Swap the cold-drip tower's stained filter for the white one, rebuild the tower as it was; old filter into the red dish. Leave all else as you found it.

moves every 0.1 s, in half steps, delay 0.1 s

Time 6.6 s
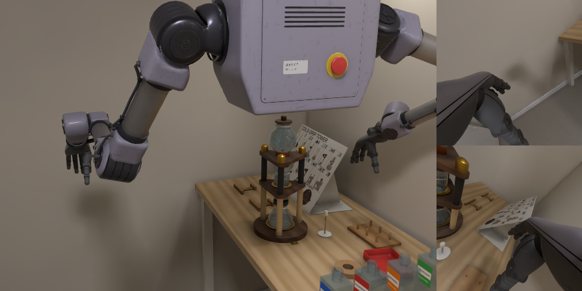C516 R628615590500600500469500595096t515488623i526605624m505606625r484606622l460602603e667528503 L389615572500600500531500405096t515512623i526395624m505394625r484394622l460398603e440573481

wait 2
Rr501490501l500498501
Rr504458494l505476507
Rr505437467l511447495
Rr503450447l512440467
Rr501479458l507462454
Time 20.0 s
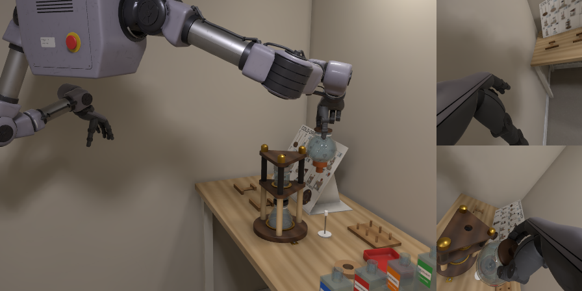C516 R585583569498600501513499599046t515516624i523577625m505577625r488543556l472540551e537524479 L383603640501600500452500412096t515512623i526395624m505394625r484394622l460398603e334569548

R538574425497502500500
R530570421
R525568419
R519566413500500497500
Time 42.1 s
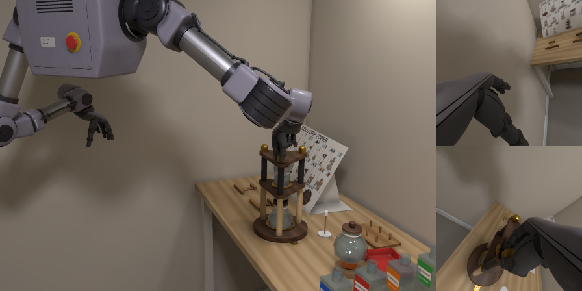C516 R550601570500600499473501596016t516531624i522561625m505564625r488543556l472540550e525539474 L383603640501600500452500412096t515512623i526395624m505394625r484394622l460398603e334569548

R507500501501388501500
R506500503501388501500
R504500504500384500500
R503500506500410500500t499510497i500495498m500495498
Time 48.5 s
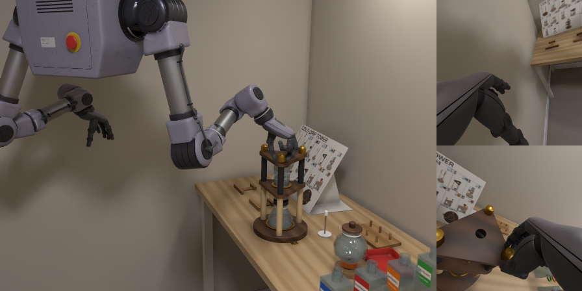C516 R550600571500600502599501487024t515528624i522566625m505567625r489540566l473538559e482575506 L383603640501600500452501412096t515512623i526395624m505394625r484394622l460398603e334569548

R501498501497600500500t500503500i500496500m500501500
R500498500497556500500t500501500i500499500m500499500
R497500500497522500500t500506498i500497499m500495498r500500499
R497500497497504500500t501514496i499493498m500490497r500500497l500500497
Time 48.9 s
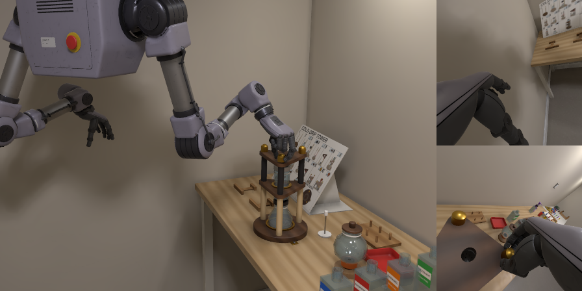C516 R551600571500600501577500437021t515529624i522564626m505567626r489540566l473538559e483575525 L383603640501600500452501412096t515512623i526395624m505394625r484394622l460398603e334569548

Rt502521492i499489496m500488495
R499500499499482501500t502518494m500490496r500500497
R497500500499442501500m500490496r500500497l500500498
R499500499500406500500t501516495i499490497l500500498
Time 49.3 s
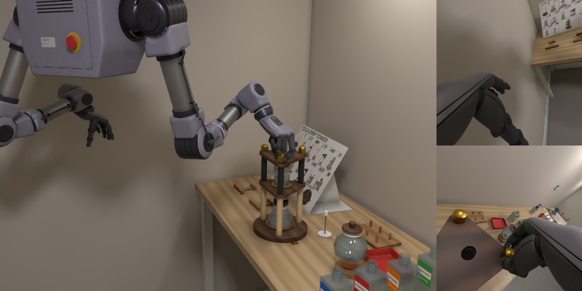C516 R551600571500600500582500443017t516531624i522563625m505565625r489540562l473538556e482575524 L383603640501600500452500412096t515512623i526395624m505394625r484394622l460398603e334569548

R499500499500388500500r500500497l500500498
R499500499500384500500m500491497l500501498
R499500499500384500500t501516495i499491497r500501497l500501498
R499500499503386500500i499492498m500492497l500501498
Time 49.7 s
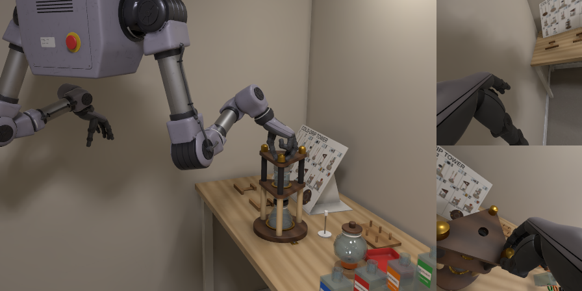C516 R550600571500600499599500516017t516531624i522562625m505564625r489540559l473538554e482575504 L383603640501600500452500412096t515512623i526395624m505394625r484394622l460398603e334569549

R499500499501384501500r500501498l500501498
R499500499501384501500t500516495r500501498
R499500499501386501500
R500500497501388501500
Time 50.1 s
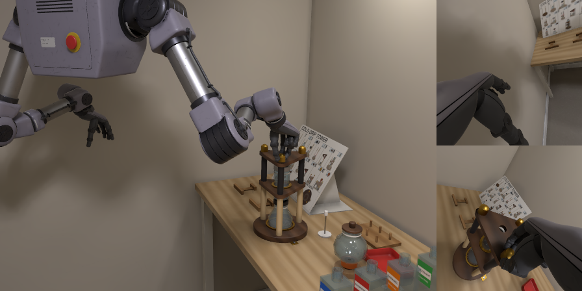C516 R550600571501600499556500583018t516530624i522562625m505564625r488542556l472539552e502560477 L383603640501600500452500412096t515512623i526395624m505394625r484394622l460398603e333569549

R501502499500392503500
R504502498500394503500
R504502498500398503500
R504500498501396501500
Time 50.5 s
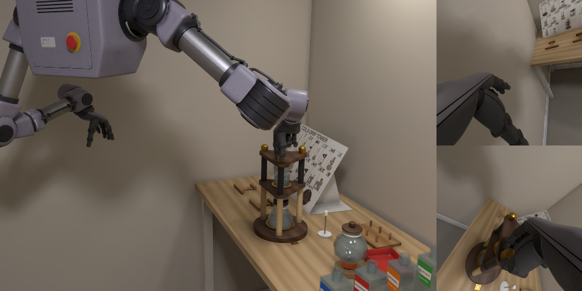C516 R550600570501600499483501598017t516530624i522562625m505564625r488542556l472539551e524539472 L383603640501600500452500412096t515512623i526395624m505394625r484394622l460398603e334569548

R503500500501394501500
R504500501500386503500
R504500501499384501500
R503500503499390501500t500513496i500493498m500495498r500501500l500501499
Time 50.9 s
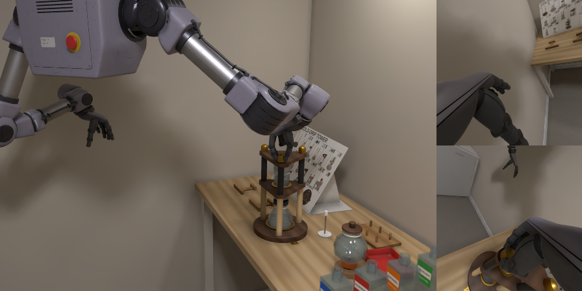C516 R550600570500600500420500560017t516530624i522563625m505564625r488542556l472539551e527546489 L383603640501600500452500412096t515512623i526395624m505394625r484394622l460398603e334569548

R502500504499426501500t500505499i500497499m500498499l500501500
R500498503499476501500t500499500i500501500m500500499r500499500l500499500
R500500503500536500500m500501500r500499500l500499501
R499500501499582499500t499500500m500501500
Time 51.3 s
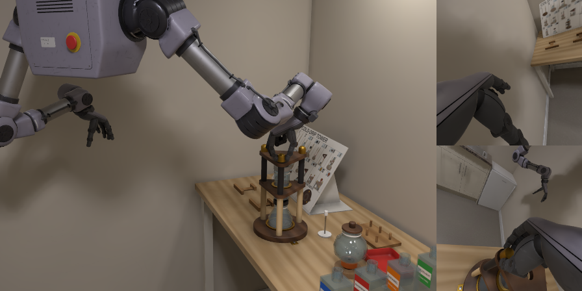C516 R551600570500600501403500525020t516528624i522564625m505564624r488542556l472539551e524553507 L383603640501600500452500412096t515512623i526395624m505394625r484394622l460398603e334569548

R499500499500606500500t499500500i500501500m500502501
R499500499500614500500t500498500i500502500m500503501
R499500499501612501500t501497500i500503500m500503500
R497498503503606500500
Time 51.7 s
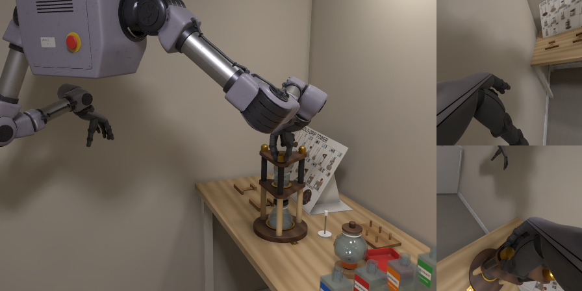C516 R551600570501600498445502583024t515527624i522566626m505567625r488542556l472539552e527544485 L383603640501600500452500412096t515512623i526395624m505394625r484394622l460398603e333569549

R497498503503604500500t500499500
R496498504504602498500i500502500r500499504l500499503
R496500504504604498500t499500500r500499507l500499505
R497500503501608499500t499499500m500501501r500499508
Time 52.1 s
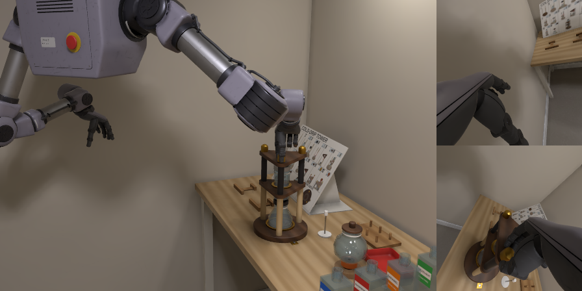C516 R550600570500600499515501599028t516525624i522569626m505568625r488541558l473539554e522541471 L383603640501600500452500412096t515512623i526395624m505394625r484394622l460398603e334569549

R500500503501614499500r500499506l500499504
R502498504501614499500l500499503
R501500501500616497500
R501500501499616499500r500500501
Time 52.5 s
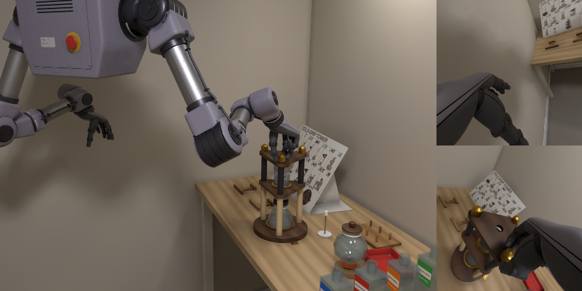C516 R550600571499600501580500560030t515524624i522569626m505569626r489540565l473537559e499563480 L383603640501600500452500412096t515512623i526395624m505394625r484394622l460398603e334569548

R500500503497616500500t500503500i500495500m500496500
R500500503497616500500t500505500i499494500m500494500
R501500501497616500500i499494500m500494500
R501500501499614499500t500504500i500496499m500498499
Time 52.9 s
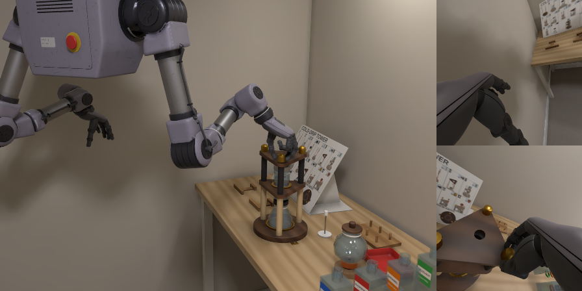C516 R550600571499600501598501482023t515528624i522565626m505566626r489540566l473537559e481575508 L383603640501600500452501412096t515512623i526395624m505394625r484394622l460398603e334569548

R501498501499588499500t500504500i500499499m500499499
R499498501497548500500t501505499i500496499m500495498r500500499
R499498499497510500500t501510497i499493498m500491497r500500497l500500498
R499496499497480500500
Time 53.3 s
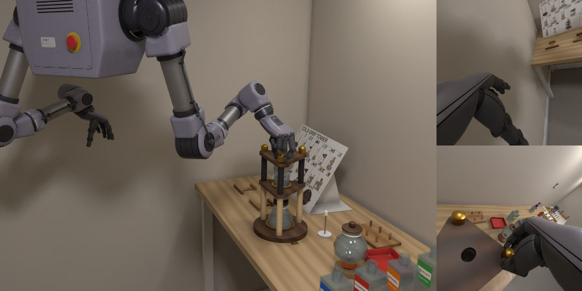C516 R551600571500600501578500437019t515530624i522564625m505566626r489540565l473537559e483575525 L383603640501600500452501412096t515512623i526395624m505394625r484394622l460398603e334569548

R496496499499450501500t501511497i499492498m500491497r500500497l500500497
R497496500500420500500t500512496i499492498m500491497r500500497
R496498499500400500500t500514495i499491497m500490496l500500498
R497496497500390500500r500500497l500500498
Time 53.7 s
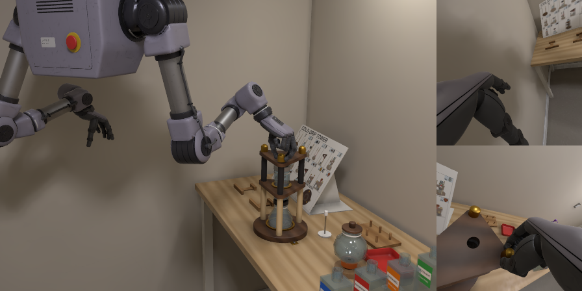C516 R551600571500600500596500473017t516531624i522562625m505565626r489540561l473537556e481576517 L383603640501600500452500412096t515512623i526395624m505394625r484394622l460398603e334569548

R497496497500390500500l500500498
R499496499501390499500t499514496r500501497l500501498
R500496497501388499500
R500496497501388501500
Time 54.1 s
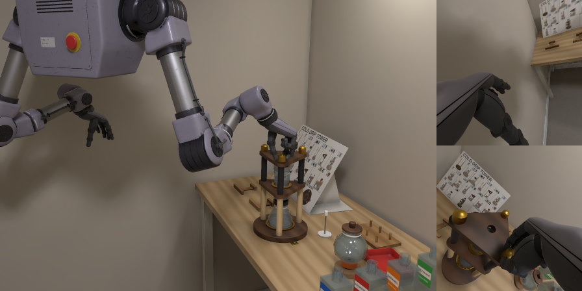C516 R550600571500600500588500548017t516531624i522562625m505564625r488540558l473538553e488571492 L383603640501600500452500412096t515512623i526395624m505394625r484394622l460398603e333569549

R500496497501390501500t499515495r500501499l500501498
R500496497501388501500
R500498497501390501500
R503498497500396500500i500493498r500501499l500501499
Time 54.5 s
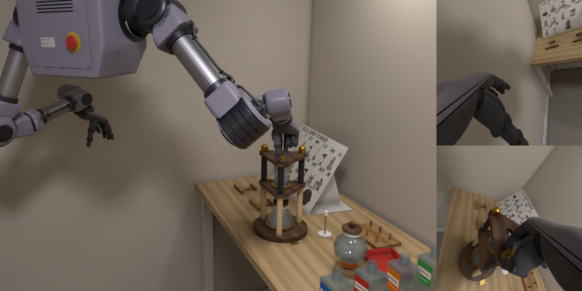C516 R550600571500600499529501596017t515530624i522561625m505564625r488542557l472539551e513550471 L383603640501600500452500412096t515512623i526395624m505394625r484394622l460398603e333569549

R506498497500398500500
R507498498500396500500
R506496500501396501500
R504496501501392501500
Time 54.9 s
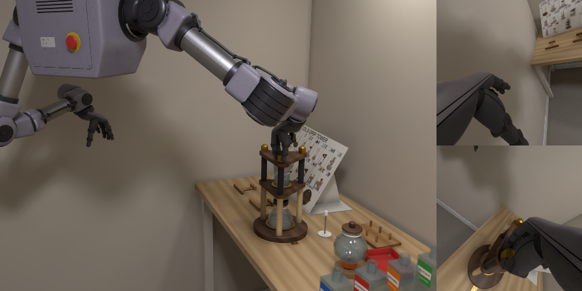C516 R550600570501600499459501591017t515531624i522562625m505564625r488542556l472540551e527538476 L383603640501600500452500412096t515512623i526395624m505394625r484394622l460398603e334569548

R504496501501388501500
R506498503499390501500
R504496504499400501500
R502490504499440501500
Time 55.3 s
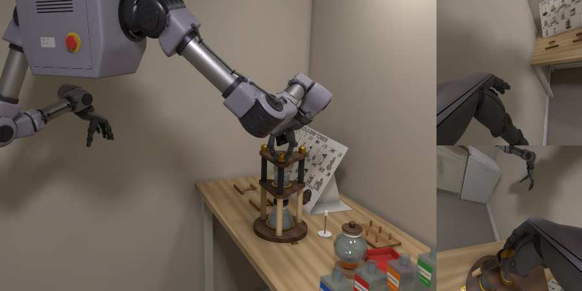C516 R551600570500600500407500537017t515531624i522562625m505564625r488542556l472540551e526550497 L383603640501600500452500412096t515512623i526395624m505394625r484394622l460398603e334569548

R502486504500478500500
R502482504
R502480504
R500482503
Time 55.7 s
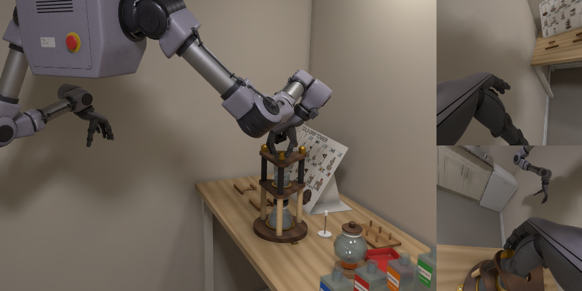C516 R551597570500600500402500520017t515531624i522561625m505564626r488542556l472540551e525553507 L383603640501600500452500412096t515512623i526395624m505394625r484394622l460398603e334569548

R499490501t500511497i500495499m500492497r500501500
R500496500t500509497i500497499m500493497
hold
hold
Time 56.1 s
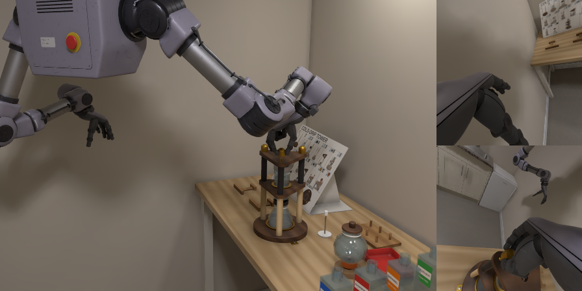C516 R551595570500600500402500520018t514530624i522561625m505564625r488543556l472540551e526552506 L383603640501600500452500412096t515512623i526395624m505394625r484394622l460398603e334569548

Rt501511497
R500498500500502500500t502514497i500495499m500492497
R500494500500508500500t502515496i500494499m500491497
R499490499500516500500
R500484497500526500500m500490496
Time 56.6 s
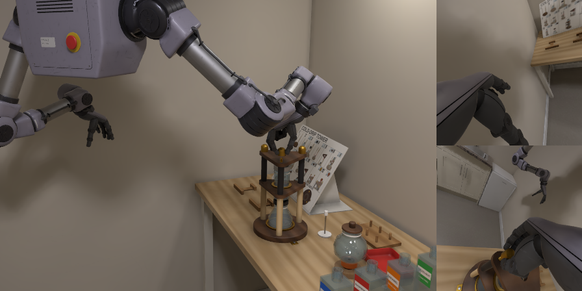C516 R551595570500600500403500522017t515531624i522561625m505564626r488543556l472540551e526551506 L383603640501600500452500412096t515512623i526395624m505394625r484394622l460398603e334569548

R500482489500532500500
R499486469500536500500
R496500449499538501500
R495526435499538504500
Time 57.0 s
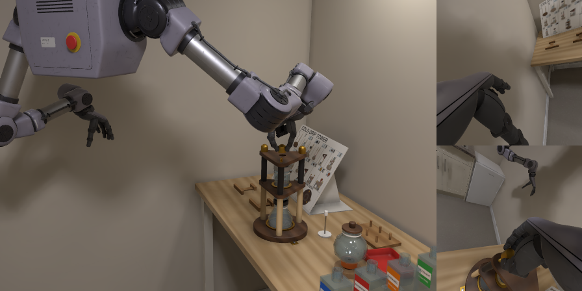C516 R550592568500600500409500542017t515531624i522561625m505564626r488543556l472540551e530545494 L383603640501600500452500412096t515512623i526395624m505394625r484394622l460398603e334569549

R497554434497538506500
R497578439497538506500
R499590452499538504500
R498598465500538503500
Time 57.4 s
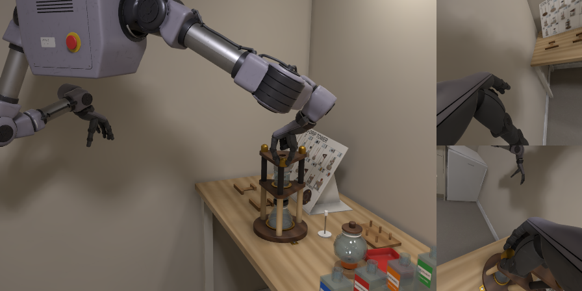C516 R549602555497600498424499565017t515531624i522561625m505564626r488543556l472540551e532531476 L383603640501600500452500412096t515512623i526395624m505394625r484394622l460398603e333569549

R498604473500540500500
R497608483500540497500
R497606489501538496500
R497606494501538496500
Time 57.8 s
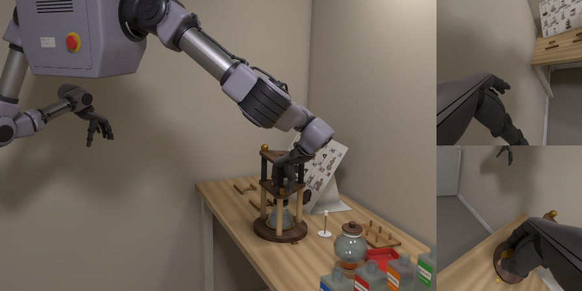C516 R549623549495600499446499584017t515530624i522561625m505564626r488543556l472540551e523541473 L383603640501600500452500412096t515512623i526395624m505394625r484394622l460398603e334569548

R497606497501538496500
R497608500500538494500
R497606500500536494500
R499602501500536494500
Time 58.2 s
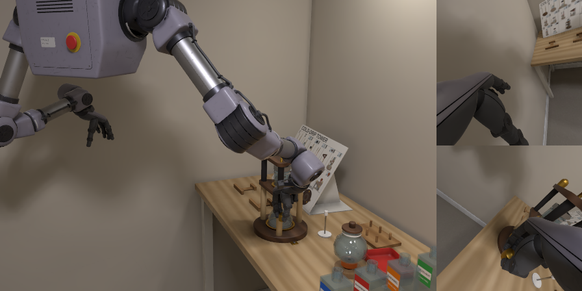C516 R549645548497600500470499596017t515531624i522561625m505564626r488543556l472540551e510555477 L383603640501600500452500412096t515512623i526395624m505394625r484394622l460398603e334569548

R500588503498532496500
R499568504500524497500
R500546503500518497500
R501534501500514497500
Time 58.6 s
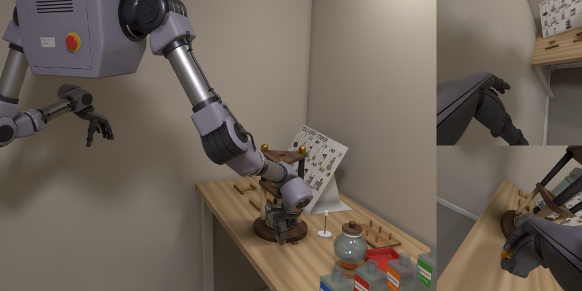C516 R548664548499600500492500600017t515531624i522561625m505564626r488543556l472540551e503564487 L383603640501600500452500412096t515512623i526395624m505394625r484394622l460398603e334569548

R501530501499512499500
R501528501500512500500m500491496
R501524501500510500500t501508498i500497499m500494498
R500514500t500502500i500499500m500499500
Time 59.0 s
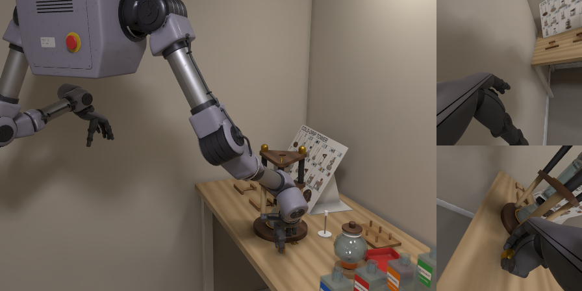C516 R548670548500600500502500600017t515531624i522561625m505564626r488543556l472540551e501567492 L383603640501600500452500412096t515512623i526395624m505394625r484394622l460398603e334569548

R499504501500502500500t500499500i500501500m500501500
hold
Ri500501500m500501500
Rt500499500i500502500m500501500
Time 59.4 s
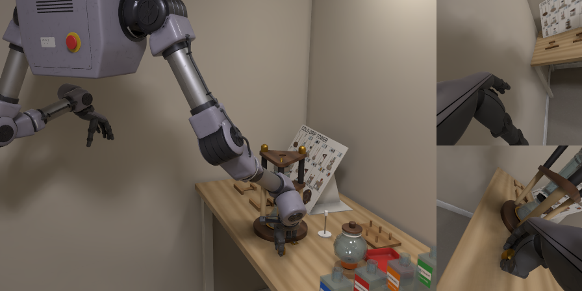C516 R548672548500600500505500600020t515528624i522562625m505566626r488543556l472540551e501567494 L383603640501600500452500412096t515512623i526395624m505394625r484394622l460398603e334569548

Rt500497500i500504500m500504500
Rt500492500i501509500m500506500r500498504l500499503
Rt500494500r500497506l501498505
Rt500497500m500502499r500497507l501498506
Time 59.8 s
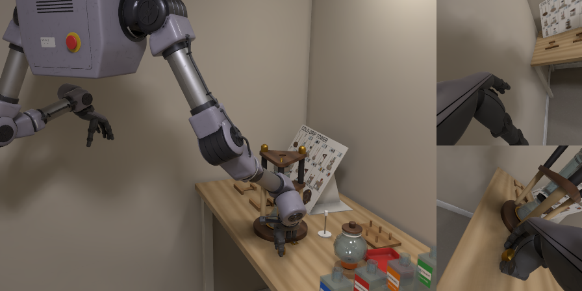C516 R548672548500600500505500600031t514523624i522569626m505571626r488542558l472539552e501567494 L383603640501600500452500412096t515512623i526395624m505394625r484394622l460398603e334569548

R500498500500502500500r500499505l500499505
R501492499499508499500t501499501i500501500m500501500r500500504l500500504
R500484497499516499500t501499500
R499476499500524500500
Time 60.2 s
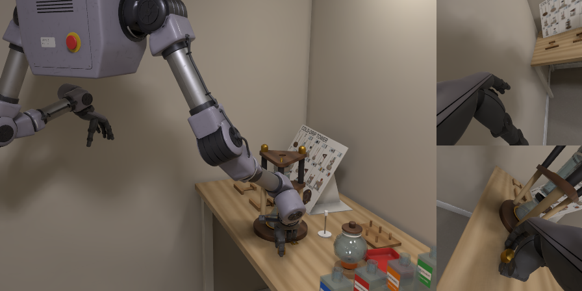C516 R548671548500600500508500600036t515521625i523572626m505572625r489540565l473538559e500567492 L383603640501600500452500412096t515512623i526395624m505394625r484394622l460398603e334569548

R499470501500532500500
R500466503500534500500
R501460501501536499500
R503456500501536499500
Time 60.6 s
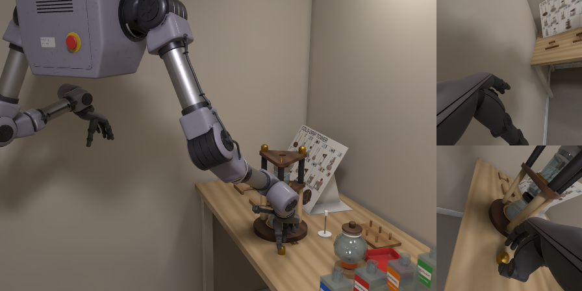C516 R548664548500600499530501595036t515521624i523572626m505573626r489540566l473538559e494567485 L383603640501600500452500412096t515512623i526395624m505394625r484394622l460398603e334569548

R503450500500538500500
R506442503500540500500
R510436504500542500500
R513428504500542500500
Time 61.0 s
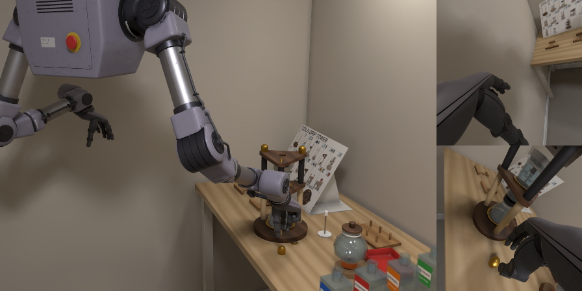C516 R549653548500600500554501584036t515521624i523572626m505573626r489540566l473538559e489566477 L383603640501600500452500412096t515512623i526395624m505394625r484394622l460398603e334569548

R516422504499542499500
R517412505499540499500
R516408509499540501500
R517400514499542501500
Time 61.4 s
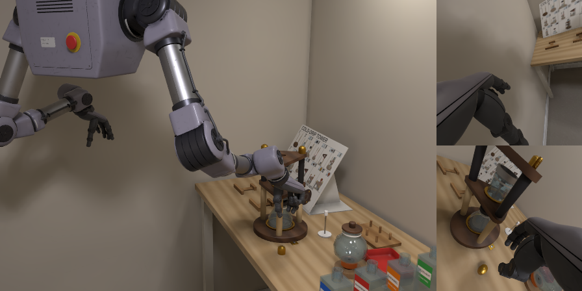C516 R552636549500600499576501565036t515521624i523572626m505573626r489540566l473538559e488563471 L383603640501600500452500412096t515512623i526395624m505394625r484394622l460398603e334569548

R516398521499540501500
R512394528499540499500
R507396537499540499500
R498402545500542500500
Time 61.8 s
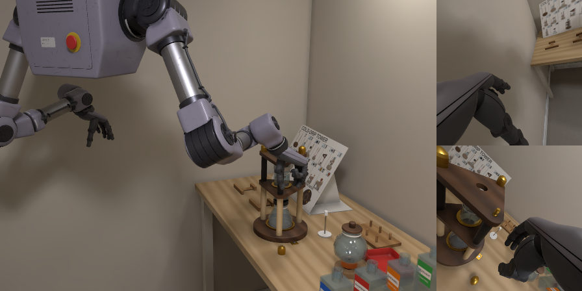C516 R555615554500600499592501540036t515521624i523572626m505573626r489540566l473538559e494561471 L383603640501600500452500412096t515512623i526395624m505394625r484394622l460398603e334569548

R490410554500540500500
R483416564500540500500
R476424571500540500500
R472432579501540499500
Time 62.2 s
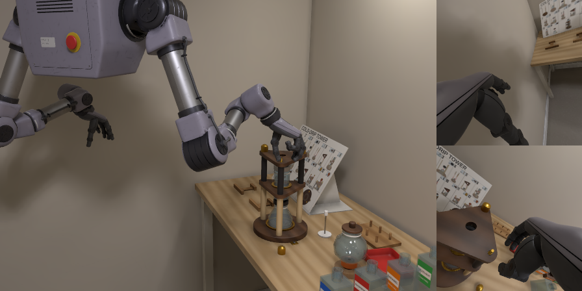C516 R553596565500600500599500512036t515521624i523572626m505573626r489540566l473538559e491570489 L383603640501600500452500412096t515512623i526395624m505394625r484394622l460398603e334569548

R467444584499540499500
R462454596499540499500
R460472603500540500500
R462496604500540500500
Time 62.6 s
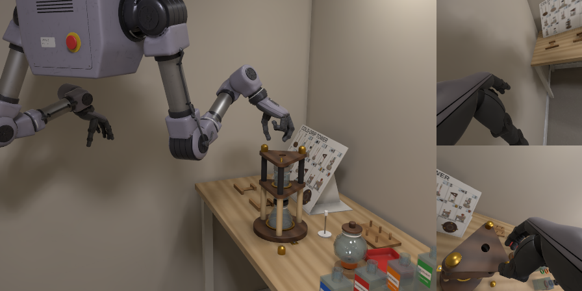C516 R547585583502600500598499483036t515521624i523572626m505573626r489540566l473538559e479575525 L383603640501600500452501412096t515512623i526395624m505394625r484394622l460398603e334569548

R467518596499540501500
R477538574500538503500
R487546548500536503500
R495540523500530500500
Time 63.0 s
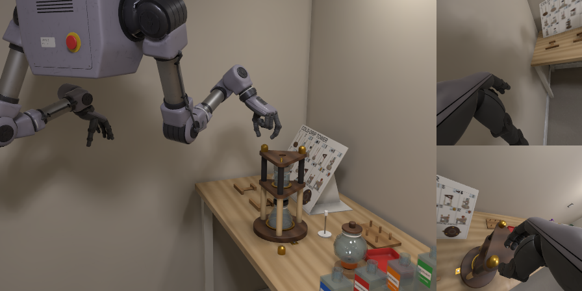C516 R541590600500600500590500456036t515521624i523572626m505573626r489540566l473538559e472569549 L383603640501600500452501412096t515512623i526395624m505394625r484394622l460398603e334569548

R499528510500526500500
R500520500501520501500
R501516499501518501500
R501516499500518500500
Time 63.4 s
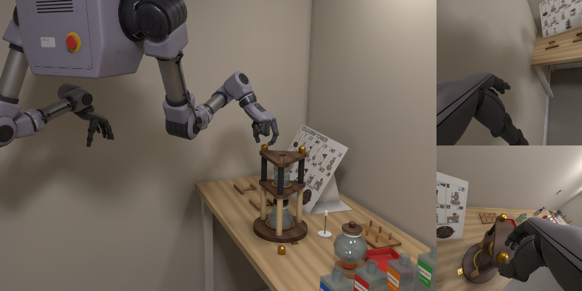C516 R540596602500600500580500441036t515521624i523572626m505573626r489540566l473538559e473567553 L383603640501600500452500412096t515512623i526395624m505394625r484394622l460398603e334569548

R501516501500518500500
R500516500500518500500
R500516500500518500500t500502500i500497500m500497500
R500514500500516500500t500506500i499493500m500493500
